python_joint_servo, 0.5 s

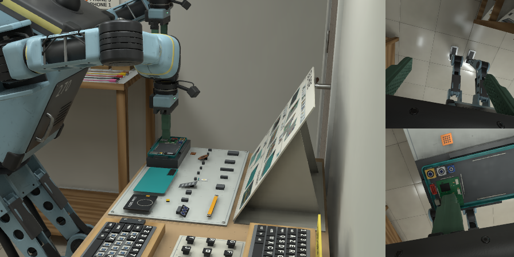R joints 132 22 -109 114 -83 72 89, 414 -60 902, 0 0 -100, -1 -100 0, 0. L joints 140 57 -77 131 122 -105 80, 329 231 1104, 0 0 -100, 0 -100 0, 110. Torso joints 400. Base. Camera 756 -1616 1405, -16 94 -29, 98 17 1
right.servo_j([2.296, 0.388, -1.909, 1.991, -1.453, 1.265, 1.558])
right.gripper.move(0.000)
left.servo_j([2.449, 0.992, -1.346, 2.287, 2.123, -1.830, 1.394])
left.gripper.move(0.110)
torso.move(0.400)
base.move(0.000, 0.000, 0.000)

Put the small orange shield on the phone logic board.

right.servo_j([2.271, 0.386, -1.918, 1.741, -1.405, 1.287, 1.309])
right.gripper.move(0.025)
left.servo_j([2.451, 0.992, -1.345, 2.287, 2.125, -1.830, 1.395])
